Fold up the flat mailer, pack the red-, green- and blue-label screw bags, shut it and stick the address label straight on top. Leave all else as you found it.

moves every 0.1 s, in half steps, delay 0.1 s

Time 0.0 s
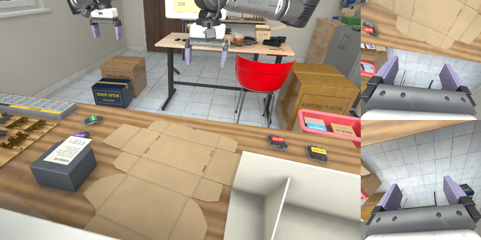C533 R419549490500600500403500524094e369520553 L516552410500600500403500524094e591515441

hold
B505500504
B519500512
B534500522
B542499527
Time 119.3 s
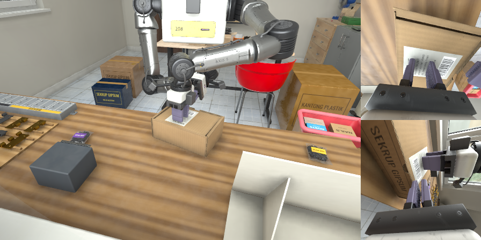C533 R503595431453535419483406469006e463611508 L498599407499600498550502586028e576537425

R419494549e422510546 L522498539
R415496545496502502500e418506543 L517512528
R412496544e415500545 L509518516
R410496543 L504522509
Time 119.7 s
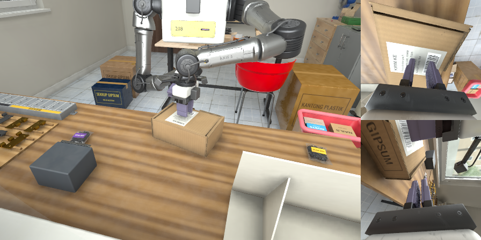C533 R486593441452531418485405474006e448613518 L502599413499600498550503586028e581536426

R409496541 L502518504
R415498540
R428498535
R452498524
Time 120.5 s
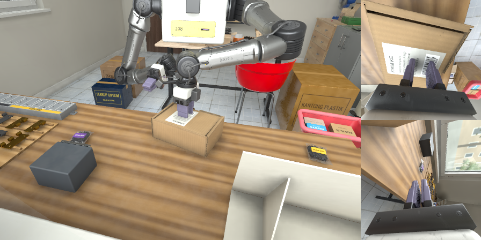C533 R462592453452530418485405474006e421609533 L502600414498600497550503586027e582537426

hold
hold
R499500503
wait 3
R499502503500500500533 L501498502502500499523
L503480501
L510450493
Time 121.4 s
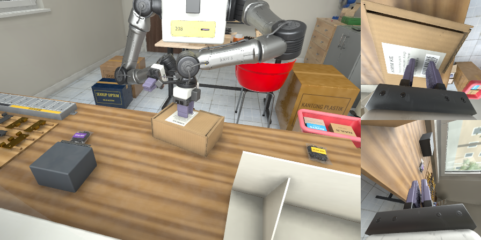C533 R462592453451530418485405474006e421609533 L502600414498600498550503586028e582537426

L522432481
L545432464
R502500499 L567440450e555456506
L579442441
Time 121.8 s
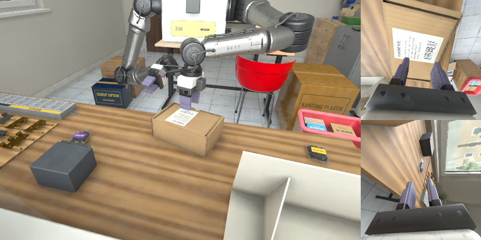C533 R462592453451530418485405474031e421609533 L507588410498600498550503586050e587531426

L581446437
L579450441
L570454447
L551466462
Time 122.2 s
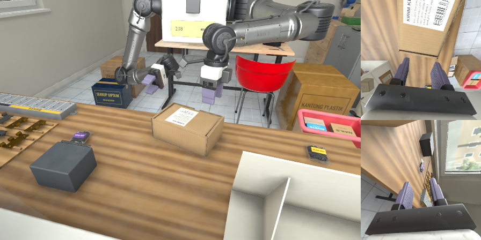C533 R462592453452530418485405474039e421609533 L524576397498600498550503586050e600523429

L531478475
L515490489
hold
hold
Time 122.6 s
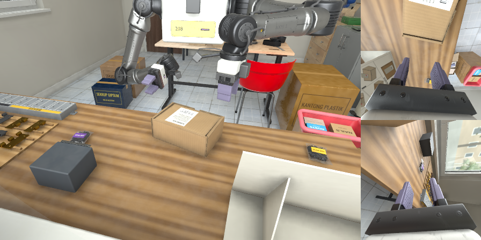C533 R462592453451530418485405474039e421609533 L532570391498600498550502586050e605521430

hold
hold
hold
hold
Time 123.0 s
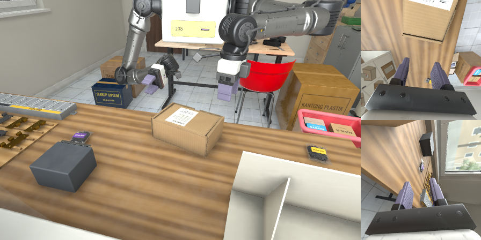C533 R462592453451530418485405474039e422609533 L532570391499600498550502586050e605521430

hold
hold
hold
hold
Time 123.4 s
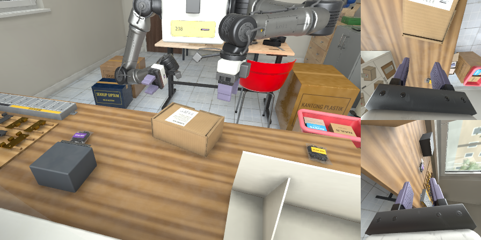C533 R462592453451530418485405474039e422609533 L532570392499600498550502586050e605521430

done
